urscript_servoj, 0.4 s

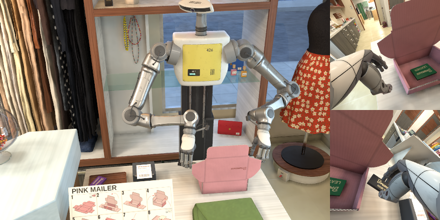R joints 27 30 -68 118 -2 -98 92, 497 -97 131, 0 0 -100, 96 -28 0, 30, tips 15 27 134, 24 73 135, 6 73 135, -12 73 131. L joints -1 51 -41 127 9 -56 75, 463 239 132, 2 -34 -94, -99 -12 3, 49, tips 13 -18 134, 25 -84 135, 7 -84 135, -12 -85 132. Torso joints 920. Base. Camera 1850 -230 1118, -89 1 -45, 2 100 -3
servoj([0.4637, 0.5292, -1.1932, 2.0571, -0.0392, -1.7176, 1.5996]) # right
rq_move(182) # right
set_thumb([0.015, 0.027, 0.134]) # right
set_index([0.024, 0.073, 0.135]) # right
set_middle([0.006, 0.073, 0.135]) # right
set_ring([-0.012, 0.073, 0.131]) # right
servoj([-0.0207, 0.8969, -0.7135, 2.2206, 0.1601, -0.9731, 1.3104]) # left
rq_move(134) # left
set_thumb([0.013, -0.018, 0.134]) # left
set_index([0.025, -0.084, 0.135]) # left
set_middle([0.007, -0.084, 0.135]) # left
set_ring([-0.012, -0.085, 0.132]) # left
set_torso([0.920])
set_base([0.000, 0.000, 0.0000])

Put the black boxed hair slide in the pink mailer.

servoj([0.5544, 0.3711, -1.2894, 1.9265, -0.0329, -1.6469, 1.5293]) # right
rq_move(218) # right
set_thumb([0.016, 0.064, 0.120]) # right
set_index([0.023, 0.053, 0.128]) # right
set_middle([0.006, 0.062, 0.131]) # right
set_ring([-0.011, 0.067, 0.129]) # right
servoj([-0.0219, 0.8961, -0.7137, 2.2185, 0.1593, -0.9702, 1.3099]) # left
rq_move(133) # left
set_thumb([0.013, -0.019, 0.134]) # left
set_middle([0.007, -0.083, 0.135]) # left
set_base([0.000, 0.000, -0.0005])
